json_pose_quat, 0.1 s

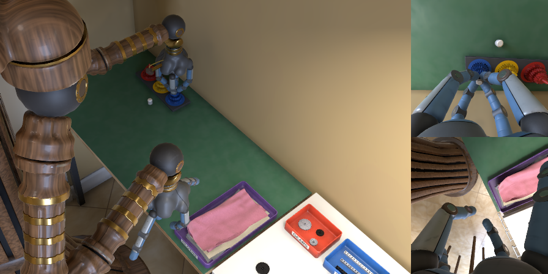R 299 -213 974, -1 5 -100, 54 -84 -5, 28, tips 0 -24 179, 146 0 157, 0 24 179, -146 0 158. L 565 388 853, 0 0 -100, -88 48 0, 10, tips 0 15 178, 14 0 178, 0 -15 178, -15 0 178. Base. Camera 21 -1018 2297, 29 59 -75, 91 -41 3
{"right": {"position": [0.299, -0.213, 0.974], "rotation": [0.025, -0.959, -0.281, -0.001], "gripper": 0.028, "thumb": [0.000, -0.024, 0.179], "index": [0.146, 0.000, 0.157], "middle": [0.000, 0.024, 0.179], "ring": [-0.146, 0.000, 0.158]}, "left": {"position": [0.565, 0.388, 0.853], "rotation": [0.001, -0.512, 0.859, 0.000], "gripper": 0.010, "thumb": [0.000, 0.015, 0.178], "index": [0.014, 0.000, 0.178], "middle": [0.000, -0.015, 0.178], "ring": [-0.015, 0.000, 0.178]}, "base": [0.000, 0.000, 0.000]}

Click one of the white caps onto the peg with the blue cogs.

{"right": {"index": [0.146, 0.000, 0.158], "ring": [-0.146, 0.000, 0.157]}, "left": {"position": [0.564, 0.388, 0.849], "gripper": 0.000, "thumb": [0.000, -0.004, 0.166], "index": [-0.013, 0.000, 0.160], "middle": [0.001, 0.011, 0.160], "ring": [0.012, -0.001, 0.159]}}
